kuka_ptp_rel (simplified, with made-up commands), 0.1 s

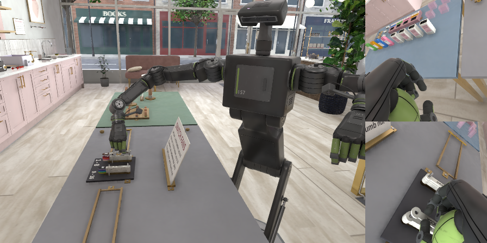R joints 56 76 -80 77 127 -47 -66, 441 -444 52, -6 5 -100, 70 72 0, 2, tips 18 34 106, 18 57 107, 7 44 67, -10 42 59, -21 40 54. L joints 78 89 -70 119 80 -63 22, 429 370 267, 1 0 -100, -98 19 -1, 8, tips 17 -30 107, 18 -64 108, 7 -43 74, -10 -40 66, -22 -39 60. Torso joints 462. Base. Camera 1119 382 561, -76 -56 -32, -60 80 2

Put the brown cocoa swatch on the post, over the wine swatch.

R: PTP_REL {A1 -0.53, A2 0.20, A3 -0.11, A4 0.68, A5 -0.43, A6 1.58, A7 -0.30}
R: GRIP(0.0)
L: GRIP(8.4)
